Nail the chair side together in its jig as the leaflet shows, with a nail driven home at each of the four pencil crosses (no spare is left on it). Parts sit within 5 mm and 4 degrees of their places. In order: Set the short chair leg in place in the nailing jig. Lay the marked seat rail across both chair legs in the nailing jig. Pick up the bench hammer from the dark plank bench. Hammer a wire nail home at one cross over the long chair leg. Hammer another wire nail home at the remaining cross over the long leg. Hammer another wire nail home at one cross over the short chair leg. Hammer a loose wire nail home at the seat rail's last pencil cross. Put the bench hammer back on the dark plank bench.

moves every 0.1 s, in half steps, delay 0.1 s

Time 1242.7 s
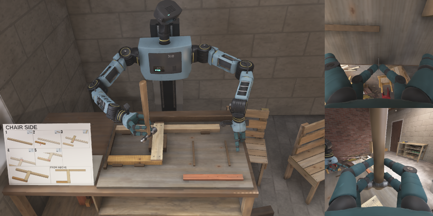C538 R465714481577499436436499423016t519484630i519516631m481517631r481483630e389724585 L579764508509600500505500600112t519592615i519407615m481491631r481508631e598705581

L472492505
L475490505
L476492506
L480492504
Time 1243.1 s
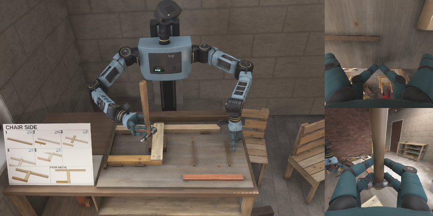C538 R465714481577499436436499423016t519484630i519516631m481517631r481483630e389724585 L574763508509600500505500600112t519592615i519407615m481491631r481508631e597704580

L486494504
hold
Rt499524489
hold
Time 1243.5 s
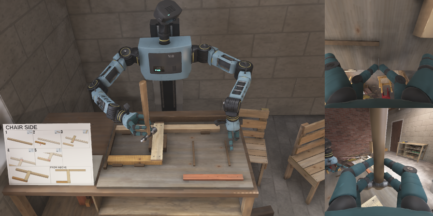C538 R465714481577499436436499423016t519484630i519516631m481517631r481483630e389724585 L572762508509600500505500600112t519592615i519407615m481491631r481508631e597704579

hold
L497496503499498502500
L495490503499496504500
L493480505498492509500
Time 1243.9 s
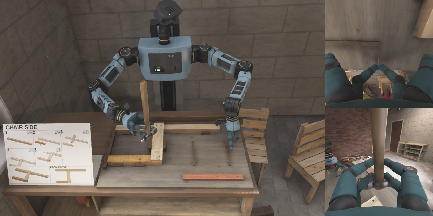C538 R465714481577499436436499423016t518484630i519516631m481517631r481483630e389724585 L571762508508600500505500600112t519592615i519407615m481491631r481508631e597704579

L492472503498490511500
L490466505498486514500
L488464505500484516500
L485462505500484516500
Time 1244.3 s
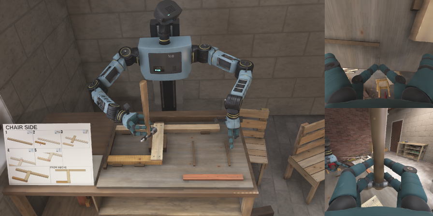C538 R465714481577499436436498423016t518484630i519516631m481517631r481483630e389724585 L570757508501600499497501600112t519592615i519407615m481491631r481508631e598703581

L479464506500484516500
L468466510498484517500
L459472515497482516500
L450474518496482517500
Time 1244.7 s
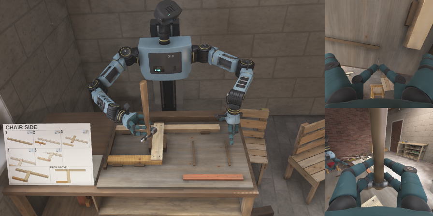C538 R465714481577499436436499423016t518484630i519516631m481517631r481483630e389724585 L565751509491600498487501599112t519592615i519407615m481491631r481508631e599702582

L446476520496482517500
L442476519496482517500e505494504
L442476519496480517500
L442476519496480517500
